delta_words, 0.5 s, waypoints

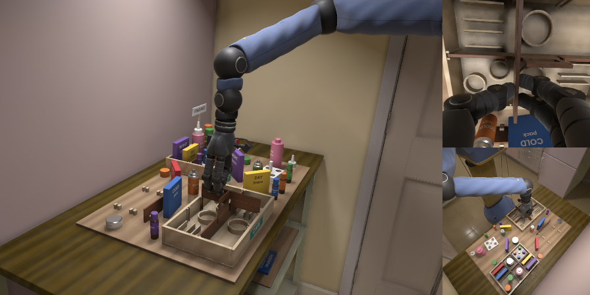R 13 459 934, -6 100 -5, -45 -7 -89, 0, tips 0 -11 175, 15 10 177, -15 10 177. Base. Camera 568, 2 34 94, 100 -5 0

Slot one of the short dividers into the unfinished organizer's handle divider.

R left 2 down 7 away 1 tipaway 0t500532480i500475486m500474486
